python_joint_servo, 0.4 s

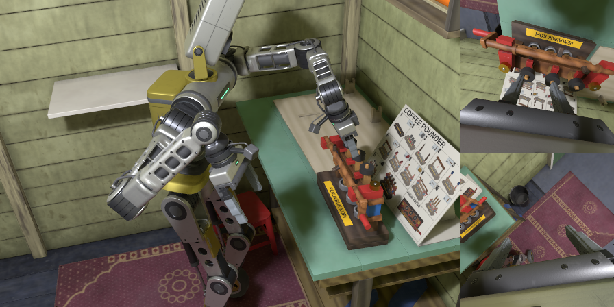R joints 151 98 -107 112 -88 109 -165, 335 -471 422, 42 0 -91, 0 -100 0, 110. L joints 102 2 -94 74 -98 92 -83, 518 -23 304, 31 14 -94, -44 90 -1, 53. Torso joints 461. Base. Camera 623 -1301 1162, -30 77 -57, 95 32 -7
right.servo_j([2.634, 1.711, -1.872, 1.947, -1.532, 1.902, -2.886])
right.gripper.move(0.110)
left.servo_j([1.776, 0.037, -1.636, 1.288, -1.706, 1.611, -1.447])
left.gripper.move(0.053)
torso.move(0.461)
base.move(0.000, 0.000, 0.000)

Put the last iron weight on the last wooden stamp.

left.servo_j([1.808, 0.071, -1.610, 1.416, -1.673, 1.659, -1.359])
